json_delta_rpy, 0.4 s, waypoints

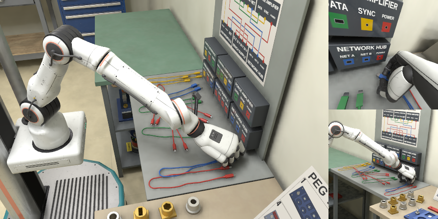R 750 -280 -3, 30 26 -92, 77 -63 8, 1, tips 25 48 152, 26 80 155, 9 61 99, -14 57 89, -30 56 80. Base. Camera 428 -953 775, 11 78 -62, 99 -16 -3

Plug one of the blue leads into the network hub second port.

{"arm": {"position": {"x": -0.7, "y": 0.5, "z": 12.4}, "rotation": {"roll": 0.0, "pitch": 0.0, "yaw": 0.1}, "grip": 0.00, "thumb": {"thumb_x": 1.9, "thumb_y": 22.1, "thumb_z": -8.6}, "index": {"index_x": 4.0, "index_y": -20.2, "index_z": -10.6}, "middle": {"middle_x": 0.1, "middle_y": -0.2, "middle_z": -7.2}, "ring": {"ring_x": 0.2, "ring_y": 1.1, "ring_z": -6.8}, "little": {"little_x": 0.2, "little_y": 1.4, "little_z": -5.4}}, "base": {"forward": 0.0, "left": 0.1, "turn_left": 0.0}}
